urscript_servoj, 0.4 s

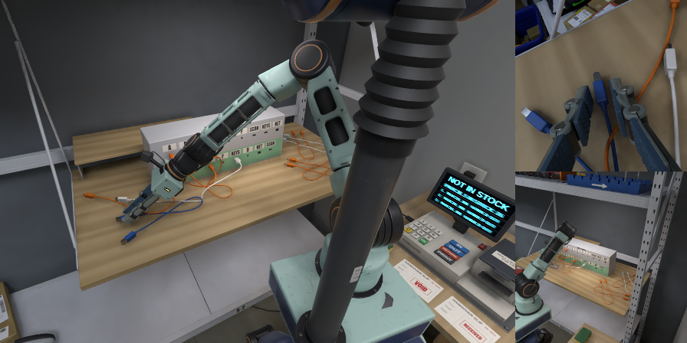R joints 5 47 54 114 42 5 -100, 399 474 23, 4 75 -66, 100 -6 0, 24. Torso joints 324. Camera -280 349 583, 78 -29 -56, -33 -94 4
servoj([0.0914, 0.8234, 0.9381, 1.9887, 0.7298, 0.0945, -1.7394])
rq_move(211)
set_torso([0.324])

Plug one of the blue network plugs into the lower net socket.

servoj([0.0862, 0.8203, 0.9311, 1.9869, 0.7307, 0.1025, -1.7346])
rq_move(255)
